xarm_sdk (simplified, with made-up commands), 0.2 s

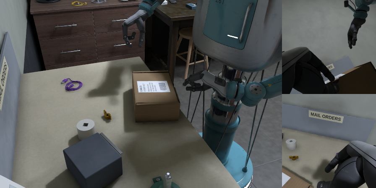R 405 -197 177, 22 49 -84, 91 -41 0, 13, tips 15 27 124, 15 66 126, 6 43 74. L 326 34 79, 43 -73 -53, -52 29 -81, 1, tips 16 -34 124, 16 -57 124, 6 -44 73. Base. Camera 913 575 577, -47 -67 -57, -82 57 1
right.set_servo_cartesian([405.0, -197.5, 176.9, 179.7, -32.5, 66.0])
right.set_gripper_position(115)
right.move_thumb(14.8, 26.6, 124.4)
right.move_index(15.0, 65.7, 125.5)
right.move_middle(6.4, 43.4, 74.3)
left.set_servo_cartesian([325.8, 34.2, 78.6, -123.5, -14.6, -139.8])
left.set_gripper_position(8)
left.move_thumb(15.5, -34.3, 123.7)
left.move_index(16.2, -56.8, 124.5)
left.move_middle(6.2, -43.6, 72.8)
base.move(0.0, 0.0, 0.0)

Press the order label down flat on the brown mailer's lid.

right.set_servo_cartesian([405.0, -197.3, 177.1, 179.7, -32.5, 66.1])
right.set_gripper_position(112)
right.move_thumb(14.8, 26.9, 124.2)
right.move_index(14.7, 66.1, 125.6)
right.move_middle(5.5, 43.5, 74.1)
left.set_servo_cartesian([317.8, 11.8, 54.4, -122.0, -13.4, -140.7])
left.set_gripper_position(33)
left.move_thumb(15.1, -33.2, 124.4)
left.move_index(15.7, -60.4, 125.2)
left.move_middle(5.8, -43.5, 74.3)
base.move(-0.1, 0.0, 0.0)
